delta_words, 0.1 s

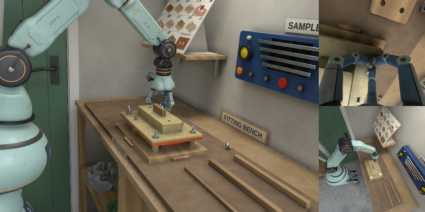R 33 383 1228, 2 100 6, 98 -3 18, 14, tips 0 -18 132, 11 6 132, -12 7 132. Base. Camera 475, 2 29 96, 100 -6 0

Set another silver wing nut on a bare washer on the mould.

R down 1 open 11t500493500i507504500m493503500 B500500500
